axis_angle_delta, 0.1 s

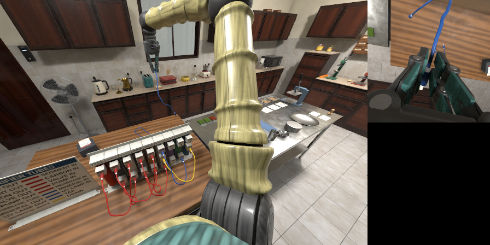R 745 -629 655, 0 0 -100, 54 84 0, 13. Base. Head -54 36. Camera 102 -72 843, 48 -65 -59, -81 -59 0

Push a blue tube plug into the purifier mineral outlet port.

position: 2.8 2.6 3.7; rotation: 0.01 0.00 1.00 7.0; gripper: 0.0
base: 0.0 0.0 0.0
